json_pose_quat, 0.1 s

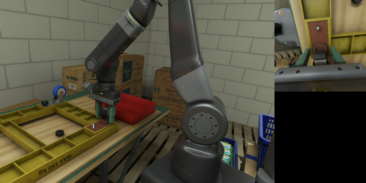R 420 84 84, 0 0 -100, 98 20 0, 59. Base. Camera -125 479 413, 66 -69 -30, -70 -71 8
{"arm": {"position": [0.420, 0.084, 0.084], "rotation": [0.000, -0.634, -0.774, 0.000], "gripper": 0.059}, "base": [0.000, 0.000, 0.000]}

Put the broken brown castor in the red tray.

{"arm": {"position": [0.420, 0.084, 0.085], "gripper": 0.019}}
